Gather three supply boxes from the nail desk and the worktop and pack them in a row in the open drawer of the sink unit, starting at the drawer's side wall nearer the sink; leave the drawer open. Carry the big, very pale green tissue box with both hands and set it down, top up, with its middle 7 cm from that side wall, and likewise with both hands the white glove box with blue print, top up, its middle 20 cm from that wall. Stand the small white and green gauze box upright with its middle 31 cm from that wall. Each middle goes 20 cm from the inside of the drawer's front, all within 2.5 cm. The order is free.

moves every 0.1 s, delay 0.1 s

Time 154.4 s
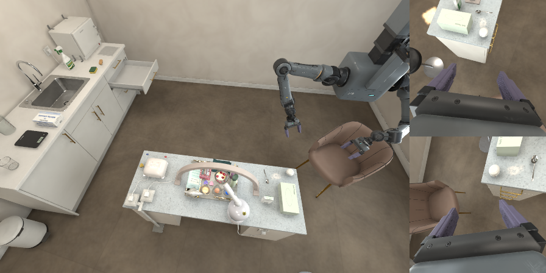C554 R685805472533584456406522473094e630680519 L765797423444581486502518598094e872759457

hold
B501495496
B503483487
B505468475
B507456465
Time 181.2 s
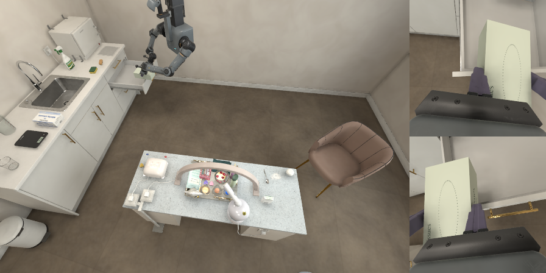C554 R307853769444583498516513598000e332781853 L298853737452583529534487593000e395798678

B535461494
B533463494
B532465494
B530467495
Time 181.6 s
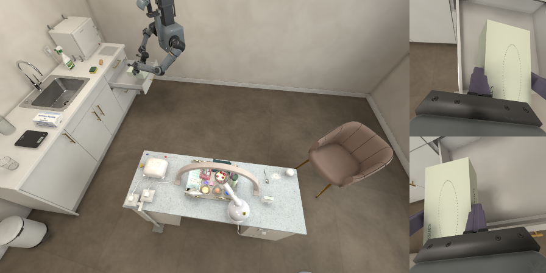C554 R287853774444583499518513598000e316781858 L278853742453583530535487593000e377798681

B527469496
B525472496
B524474496
B522476496
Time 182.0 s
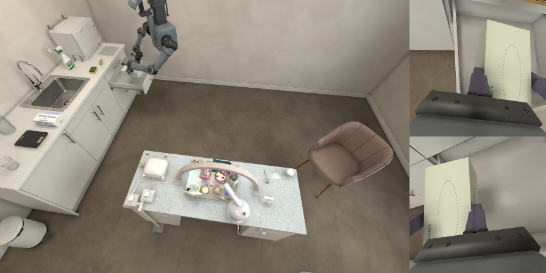C554 R269853780444583500519513597000e299781862 L259853747453583531537487592000e357798685

B519479497
B517482497
B514484497
B512486498
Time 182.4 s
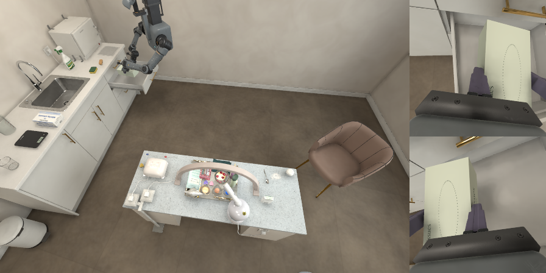C554 R256853783444583501520513597000e288781866 L246853751454583531538487592000e343798688

B510489499
B508492499
B505495499
B502497499
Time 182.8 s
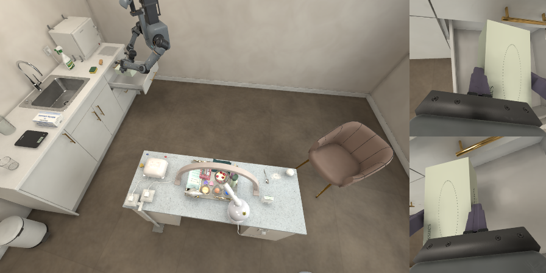C554 R249853785444583501521513597000e281781868 L239853753454583531538487591000e336798689

hold
hold
hold
hold
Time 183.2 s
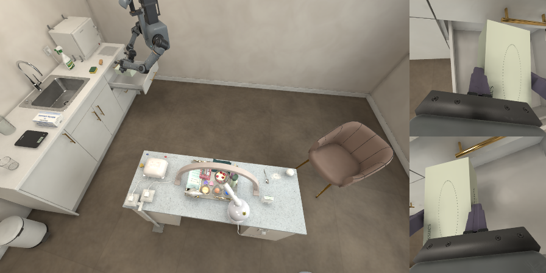C554 R249853786444583501521513597000e281781868 L239853754454583532538486591000e335798690

hold
hold
hold
R503500488498497500500 L507501504502499500500
R506503488498495500500 L513504502502497500500
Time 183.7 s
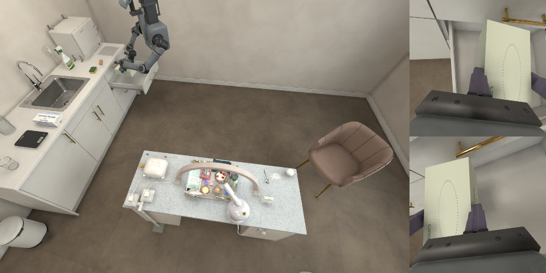C554 R249853786444583501521513597000e281781868 L239853754454583532538487591000e335798690

R505504491498495500500e463468490 L515506503502497500500
R504505494498495500500e469470490 L512506505502497500500
R503504495498496500500e476478489 L511505505501497500500
R504505493498496500500e480484488 L511505504501497500500
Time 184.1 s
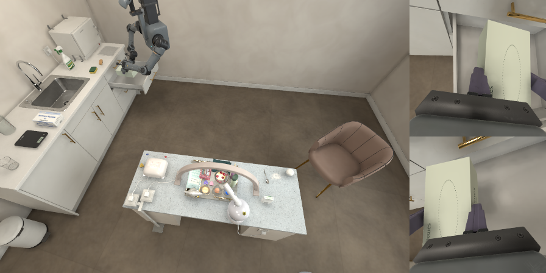C554 R252856784444583497514513598000e268771864 L244856751452583529533486594000e340801687

R503505493499496500500e482487487 L511506503502497500500
R503504493499496500500 L510506503502498500500
R504505493498496500500 L510506503501498500500
R504513493498496500500 L510513503501497501500
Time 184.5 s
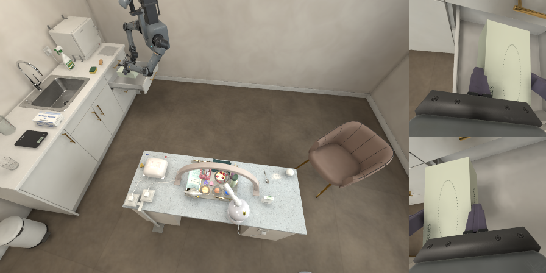C554 R254859783444583495509513599000e261765859 L248859750451583526527486595000e345804685

R503524493498496501500 L511525503501497501500
R503533493 L509534503502498500500
R501536493499498500500 L506538504
R500537495 L503537505
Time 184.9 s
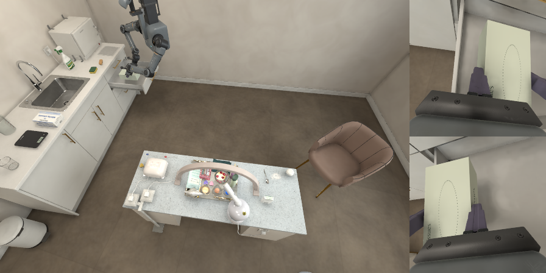C554 R256869782444583491505514599000e254768849 L251869749449583524522486596000e348806684

R499535495 L502534506e501505513
R500529495 L502529505e501505513
R500523495 L502524506
R499518495 L501518506
